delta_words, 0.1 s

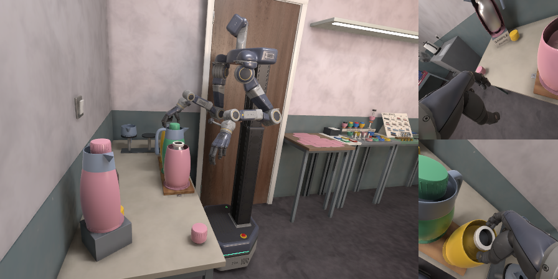R -226 371 1469, 0 100 0, -94 0 -35, 67, tips 16 6 124, 23 88 125, 7 87 125, -10 41 66, -22 39 59. L 67 416 1042, 1 100 0, 45 -1 89, 67, tips 15 -6 124, 24 -87 125, 7 -87 125, -10 -41 65, -22 -39 59. Base. Camera 635, 2 29 96, 100 -8 0

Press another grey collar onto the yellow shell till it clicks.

R left 1 up 10 away 1 open 1t501501500i500500500m500499500r500499500l500500500 L right 0 tipaway 0t500500500i500499500m500501500r500500500l500500500 B500500500
